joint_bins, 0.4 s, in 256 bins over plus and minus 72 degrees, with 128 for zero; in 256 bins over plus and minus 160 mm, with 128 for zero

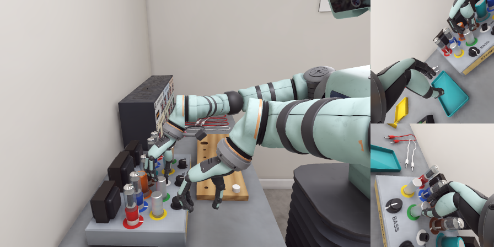R joints 79 29 -53 80 77 -82 55, 604 15 132, 1 0 -100, 85 53 1, 19, tips 13 21 106, 18 54 107, 4 51 106. L joints 106 77 -94 127 84 -77 105, 489 196 182, 1 0 -100, -100 -1 -1, 36, tips 13 -15 105, 18 -63 106, 4 -64 106. Torso joints 224. Base. Camera 498 578 494, 5 -94 -35, -100 -4 -3

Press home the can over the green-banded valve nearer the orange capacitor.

128 139 132 141 139 122 126 59 128 132 127 128 130 128 128 129 127 128 128 128 129 128 128 129 117 128 128 128 128 128 128 128 128 128 128 128 128 128
